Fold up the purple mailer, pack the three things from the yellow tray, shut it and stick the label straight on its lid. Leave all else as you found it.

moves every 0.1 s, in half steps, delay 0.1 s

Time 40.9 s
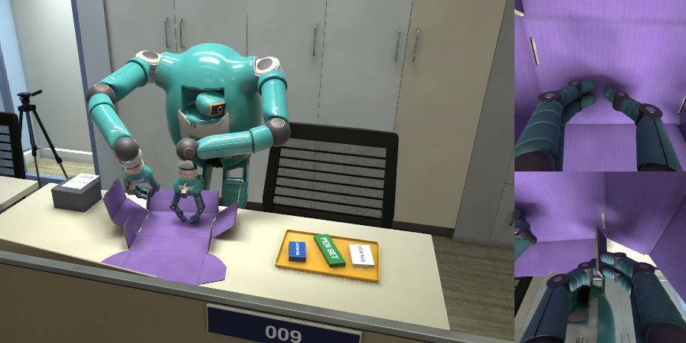C524 R411670581508587549400506507000t500493645i512507645m488509646e369599614 L444687571496600493400497505010t500513643i512486645m488486643e516621602

R494546468480502503500
R496548472480500503500
R497546478482500504500
R497534488489500502500
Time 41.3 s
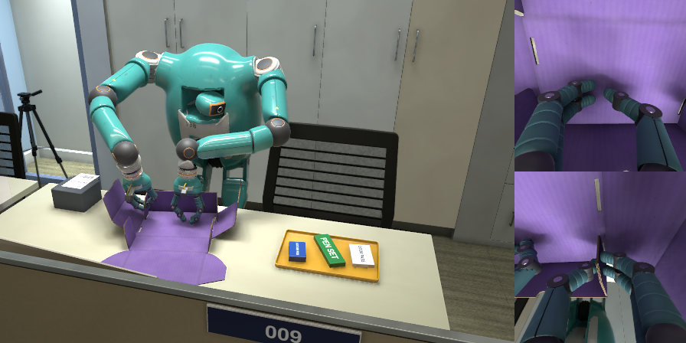C524 R410677574508592538400506507000t500493645i512507645m488509646e371601614 L444687571496600493400497505010t500513643i512486645m488486643e516622602

hold
Lt500505502
R497518498499502502500
hold
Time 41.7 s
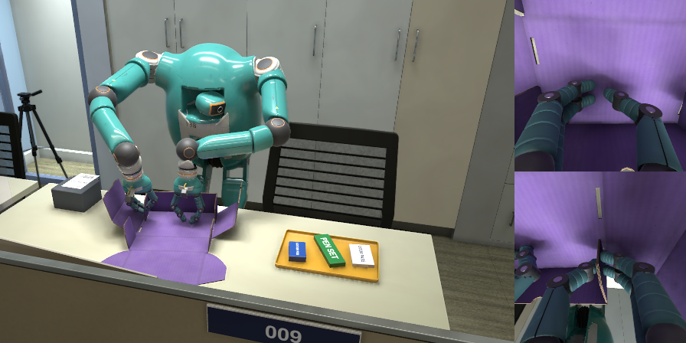C524 R410678573508593535400506506000t500494645i512507645m488509646e370601614 L444687571496600492400497505011t500513643i512485645m488486643e516622602

hold
R497516498t500513494i500492497m500489496
R497512498t500504498i500497499m500496499
R498508496t500499500i500501500m500501500
R496500495497500500500t500498500i500502500m500502500
R495478484492500501500t500497500i500503500m500503500
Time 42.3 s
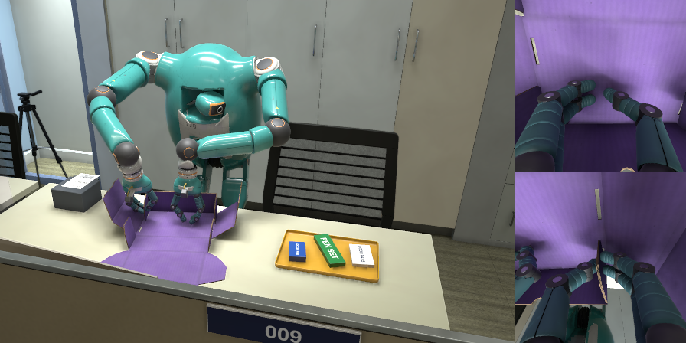C524 R410678573507594534400506506002t500491645i512508645m488511646e369601614 L444687571496600493400497505011t500513643i512485645m488486643e516622602

R493454470486500502500t500496500i500504500m500504500
R493442452482500501500t500491500i500508501m500507500 L500518503
R492444437479498502500t500492500m500505500 L499514502
R494460421477498500500t500494500 L496508502502496501500
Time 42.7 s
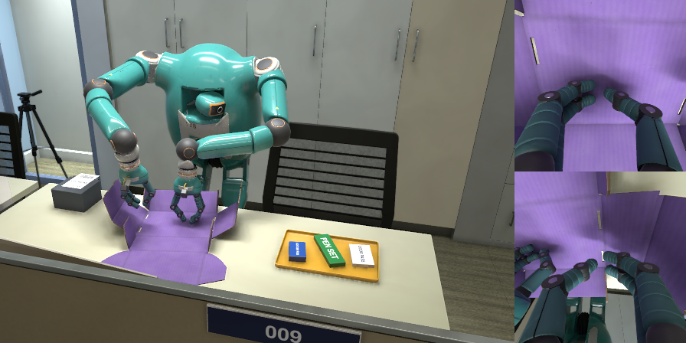C524 R409668565507597523400506506012t500486645i512514646m488516646e368595614 L444686571496600493400497505011t500514643i512485645m488486644e516622602

R496476412477498500500t500497500i500503500 L496502499i500498501
R497486410477498500500i500502500 L496498499500496500500
R496492412476498502500 L496494499t500502501i500498501
R491516426476498502500 Lt500501500
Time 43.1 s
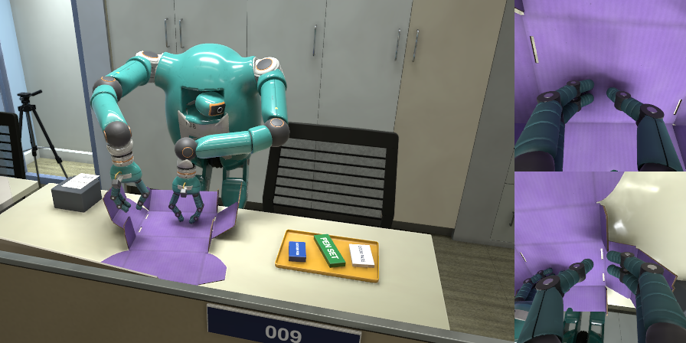C524 R408662546506600506400506503019t500481645i512518646m488518646e377592612 L443686571497600493400497503018t500518645i512483646m488483646e515621602

R489538442478498503500 Lt500501500
R489536467486500502500
hold
hold
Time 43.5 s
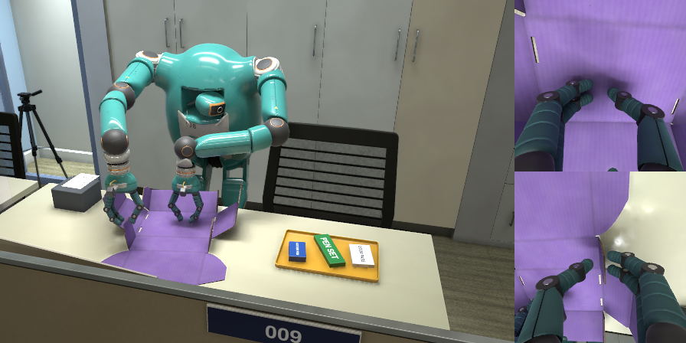C524 R406667535505600493400506502020t500481645i512518646m488518646e387597611 L443685571496600493400497503020t500519645i512482647m488482647e515621601

L502502501
hold
R500504500
L500504500
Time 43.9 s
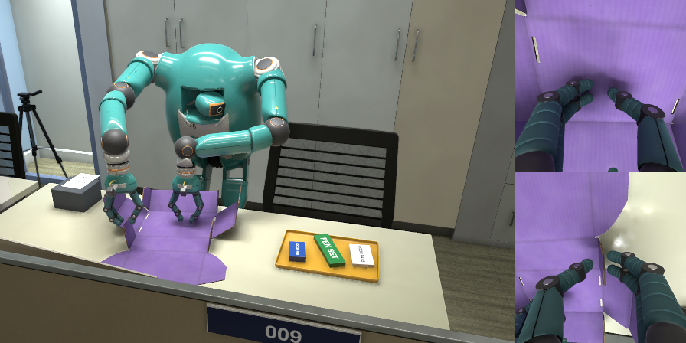C524 R406667535505600493400505502020t500481645i512518646m488518646e387597611 L443685571496600493400497502020t500519645i512482647m488482647e515621602

hold
L499504502
hold
hold
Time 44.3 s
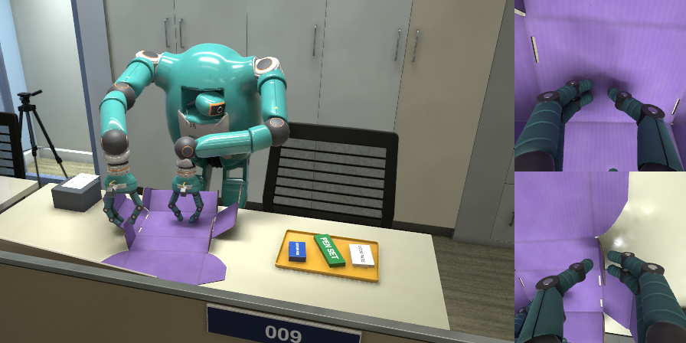C524 R406667535505600493400505502020t500481645i512518646m488518646e387597611 L443685571496600493400497502020t500519645i512482647m488482647e515621602

hold
R497526500494500501500t500504500i500496500m500496500 L503516500
R497546500490498500500 L503528500500498500500
R497538500491498498500t500504500m500496500 L502526501
R498516496t500504500i500496500m500496500 L502526501
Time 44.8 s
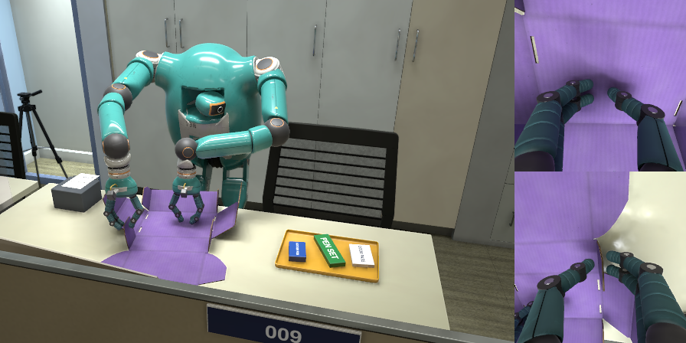C524 R406672535505599489400505501014t500484645i512515646m488515646e382599612 L443686571496600492400497502019t500519645i512482646m488483645e515621602

Rt500504500i500496500m500496500
Rt500504500i500496500m500496500 Lm500498503
Rt500504500i500496500m500496500 Lt500500501
R500500497t500504500i500496500m500496500 Lm500497504
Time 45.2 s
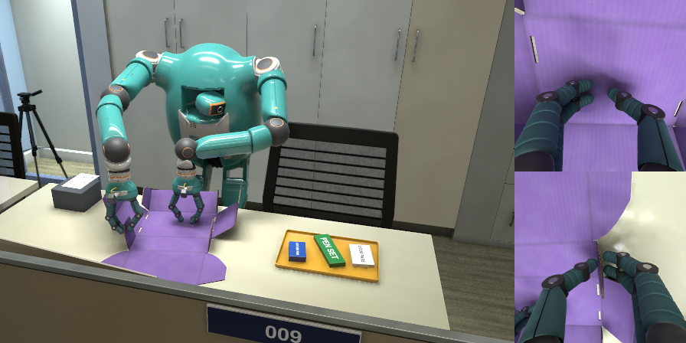C524 R406674535505599488400506501006t500488645i512512646m488511646e382600612 L443686571496600493400497502019t500519645i512482646m488483645e515621602

Rt500504500i500496500m500496500
R498498499t500502500i500496500m500495500 Lm500497504
R502492507t500503499i500497499m500497499
R507484518499500502500t500511494i500492496m500492496 Li500500501m500496505
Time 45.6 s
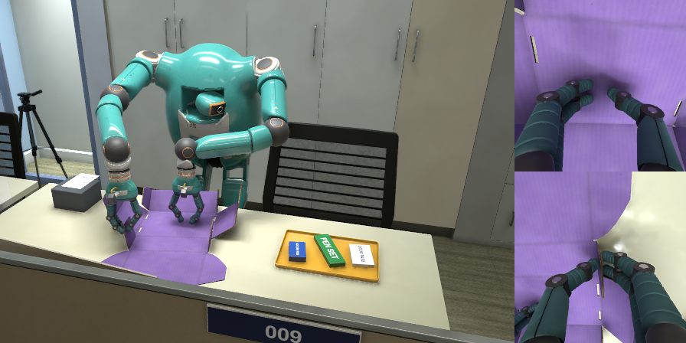C524 R406673535505599488400506501000t500491646i512508647m488508647e380599612 L443686571497600493400497502019t500519645i512482646m488483645e515621602

R506482525490500500500t500519489i500487493m500486492
R505484526480500500500t500520488i500486493m500485492 Lm500495505
R507486528473500500500t500520489i500486493m500485492e424458521
R510488527468500499500 Lm500494505
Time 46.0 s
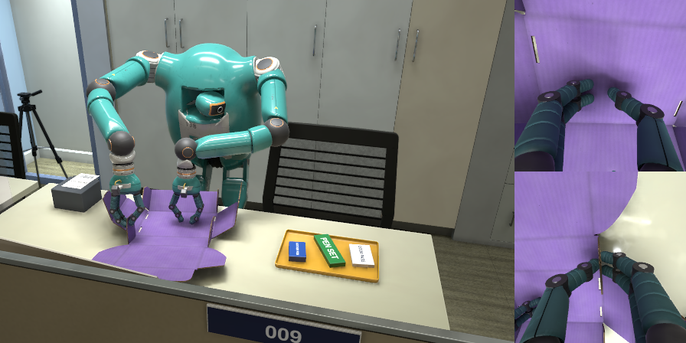C524 R407670541504597477400504501000t500492645i512507646m488507646e365592615 L443686571497600493400497502019t500519646i512483647m488484646e515621602

R508490529466498499500 Lm500493505
R510492530466498499500
R510496530467498498500 Lm500492505
R510500530468498499500 L501528498i500498500
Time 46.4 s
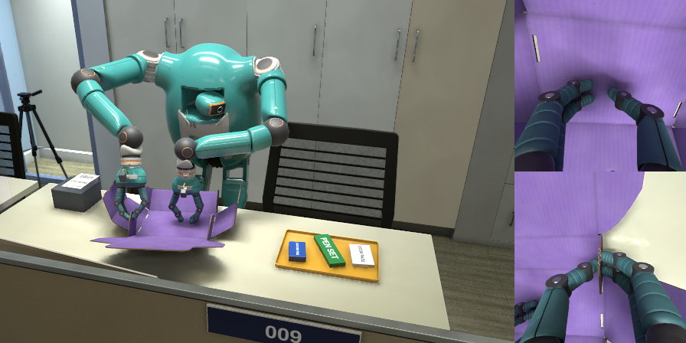C524 R407669546503590456400504500000t500492645i512507646m488507646e356588619 L443686571497600494400497502019t500519646i512483647m488484646e514621602

R508504533478498499500 Lm500491505
R507510535490500497500
R504518538506500499500e491500506 Lt500500499i500500499m500490505
R505526541520498500500e501492498
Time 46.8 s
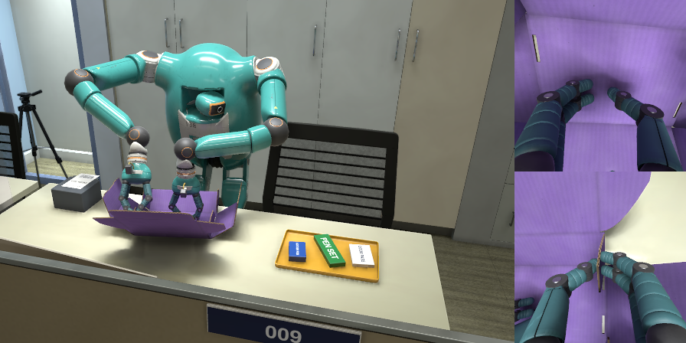C524 R408670553504581441400504499000t500492645i512507645m488507646e349589622 L443686571497600494400497502019t500519646i512481647m488484646e514621602

R503536540528498499500e508494496 Lm500489505
R501544536530500500500 L503524500
R500542527526500499500 L506510502
R501538518520498500500 L511488508498500503500m500488505
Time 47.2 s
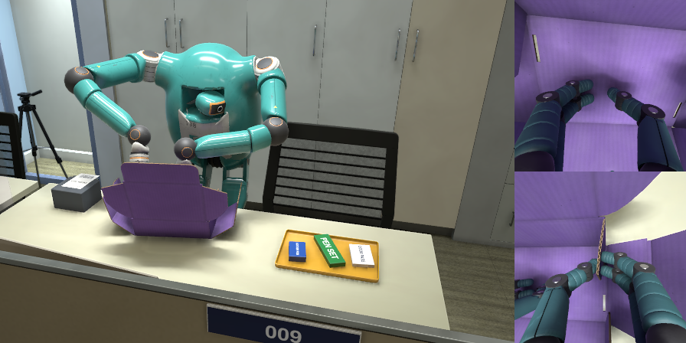C524 R409674561504589454400505500000t500492645i512508645m488506645e350587622 L443686571497600493400497502019t500519645i512482646m488484646e514621602

R500526507513498500500 L518452516496502512500i500500501
L523416520492504524500m500494501e578484506
L529402524490504530500m500505497
L533410532489506532500m500508497
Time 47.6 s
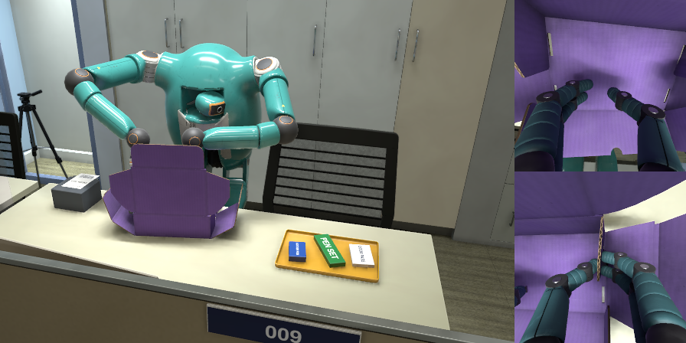C524 R409678564505592462400506500000t500493645i512508645m488506645e351588622 L447673575485598489401486504024t500519645i512482647m488473650e530618603

L544428545489506534500m500507497
L556454559491506536500m500504498
L561488563491506533500
L553512557492506531500
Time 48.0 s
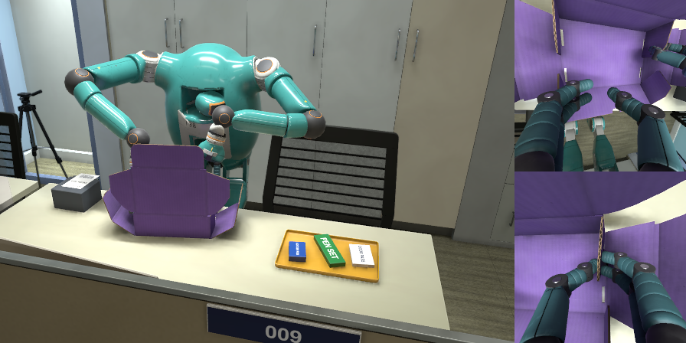C524 R409678564505592462400506500000t500493645i512508645m488506646e351588622 L455659583464591483407465509021t500519645i512482647m488481647e549616611

L529514534494504521500
hold
hold
hold
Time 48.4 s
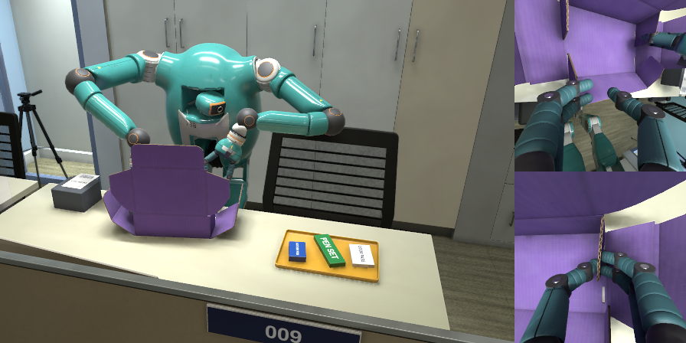C524 R409678564505592462400506500000t500493645i512508645m488506645e351588622 L462660591449584479414451514020t500519645i512482647m488482646e563618623

hold
hold
L502518484500504500500
L501532468501506498500
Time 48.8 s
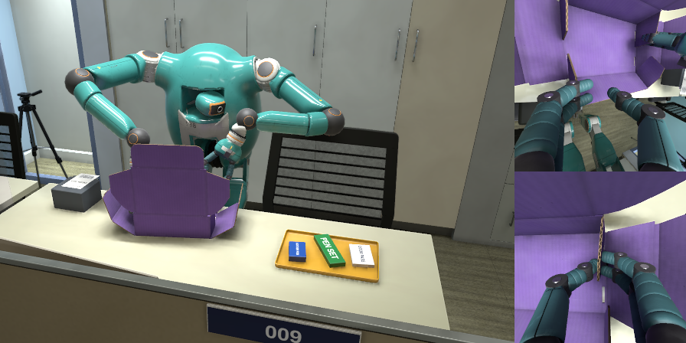C524 R409677564505592462400505500000t500493645i512508645m488506646e351588622 L462661591450584479414451514020t500519645i512482647m488482646e563618623

L500526460506502499500
L497516453510500500500i500498500
Ri500486495 L496518445513500500500m500495502
L497524438513500500500m500492503
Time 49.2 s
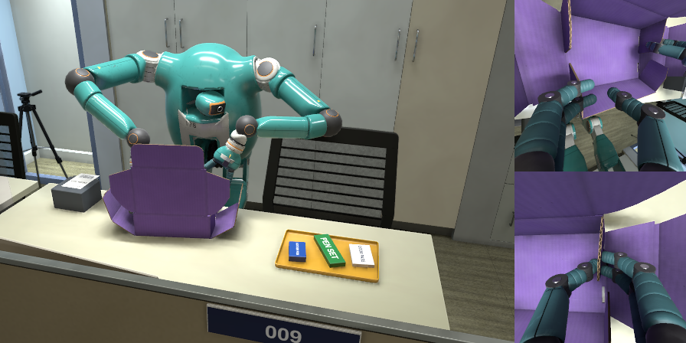C524 R409678564505592462400505500000t500493645i512508645m488506645e351588622 L462664582449585484414451513016t500519645i512483647m488488644e561619621

L495530439513500500500m500490504
L496536442516500499500m500489504
L493540455517500500500m500489504
L494540468516500499500m500487504
